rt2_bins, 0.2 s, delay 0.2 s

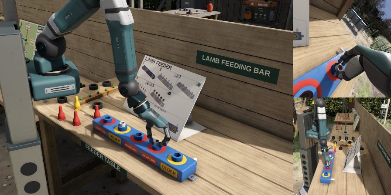R 362 -333 83, 0 0 -100, 64 -77 0, 30, tips 14 22 125, 24 67 125, 6 67 125. Base. Camera -99 -1178 698, 40 82 -41, 90 -43 1

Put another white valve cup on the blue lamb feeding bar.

0 128 128 128 128 128 128 173 128 128 128 128 128 128 128 128 128 128 128 128
